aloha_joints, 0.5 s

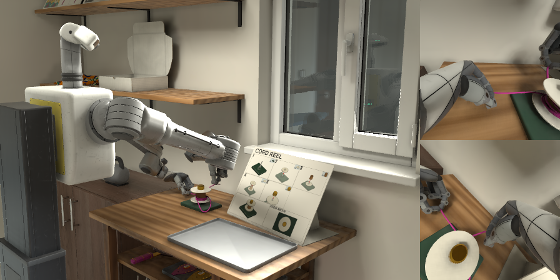R joints 65 21 -75 79 36 -61 64, 736 56 91, 0 0 -100, 95 30 0, 0, tips 19 47 124, 20 59 125, 7 48 68, -12 47 60. L joints 66 53 -98 72 -141 -3 -70, 714 208 16, 9 -67 -73, -99 -14 0, 0, tips 19 -44 123, 20 -56 124, 7 -49 68, -11 -47 60. Torso joints 804. Base. Camera -669 -1404 673, 67 72 -19, 73 -68 -1
[1.146, 0.927, -1.715, 1.249, -2.462, -0.048, -1.228, 0.00, 0.019, -0.044, 0.123, 0.020, -0.056, 0.124, 0.007, -0.049, 0.068, -0.011, -0.047, 0.060, 1.138, 0.362, -1.302, 1.377, 0.620, -1.070, 1.112, 0.00, 0.019, 0.047, 0.124, 0.020, 0.059, 0.125, 0.007, 0.048, 0.068, -0.012, 0.047, 0.060, 0.804, 0.000, 0.000, 0.000]

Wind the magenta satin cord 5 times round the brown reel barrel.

[1.146, 0.927, -1.715, 1.249, -2.462, -0.047, -1.228, 0.00, 0.021, -0.059, 0.115, 0.023, -0.042, 0.116, 0.007, -0.049, 0.068, -0.011, -0.046, 0.060, 1.120, 0.375, -1.293, 1.376, 0.596, -1.077, 1.141, 0.00, 0.021, 0.063, 0.115, 0.022, 0.043, 0.116, 0.007, 0.048, 0.068, -0.012, 0.046, 0.060, 0.804, 0.000, 0.000, 0.000]
